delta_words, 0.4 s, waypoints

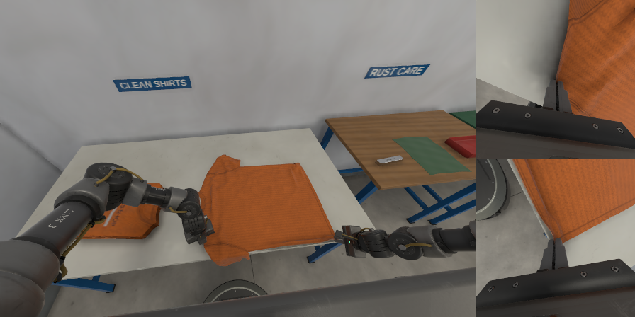R 446 800 232, -10 94 33, 8 -33 94, 2. L -157 801 235, 0 100 0, 91 0 41, 2. Base. Head -6 48. Camera 828, 0 74 67, 100 0 0

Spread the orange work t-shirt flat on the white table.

R right 0 tipaway 0 close 2 L left 17 down 4 near 6 cw 2 B500500500 E500500
